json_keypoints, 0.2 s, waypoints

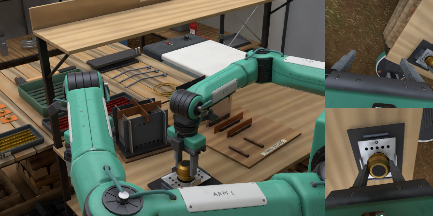R 518 50 74, 0 1 -100, -98 21 0, 49. L 579 349 226, 0 0 -100, 0 -100 0, 110. Base. Camera -44 914 820, 53 -71 -47, -81 -59 -2
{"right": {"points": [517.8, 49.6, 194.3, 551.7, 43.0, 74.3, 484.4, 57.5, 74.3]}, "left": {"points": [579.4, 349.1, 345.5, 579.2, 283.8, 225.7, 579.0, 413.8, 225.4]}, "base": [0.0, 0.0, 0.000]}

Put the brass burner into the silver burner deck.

{"right": {"points": [517.5, 49.7, 186.3, 547.0, 44.2, 66.4, 488.7, 56.7, 66.3]}, "left": {"points": [579.4, 349.0, 345.6, 579.2, 283.7, 225.8, 579.0, 413.7, 225.4]}, "base": [0.0, 0.1, 0.000]}
